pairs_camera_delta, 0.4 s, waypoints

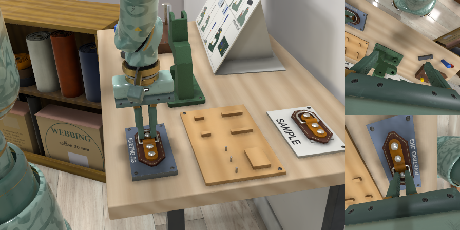R -52 32 859, 4 85 53, -98 12 -12, 13. L -119 -274 963, 4 85 52, -42 -46 78, 110. Camera 499, -4 -85 -52

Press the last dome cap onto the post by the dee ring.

R: position x=+0 y=+15 z=+9 rotation rx=+0.0 ry=-0.1 rz=+0.2 grip=-13 | L: position x=+1 y=+0 z=+0
